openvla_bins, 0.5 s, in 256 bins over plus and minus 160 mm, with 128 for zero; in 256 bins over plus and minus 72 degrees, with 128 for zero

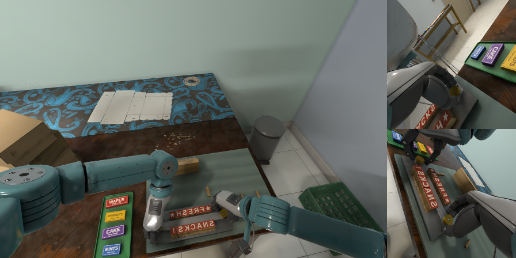R 102 278 599, 1 70 72, -64 -55 54, 31, tips 15 24 124, 24 69 125, 7 69 125. L -116 306 573, 0 70 71, 14 -71 69, 30, tips 15 -24 124, 24 -69 125, 6 -69 125. Base. Camera 1422, 0 -70 -72

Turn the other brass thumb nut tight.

128 128 128 128 127 129 57 128 132 128 128 124 128 127 124 128 128 127 128 129 126 126 57 128 123 128 128 130 129 128 132 128 128 128 128
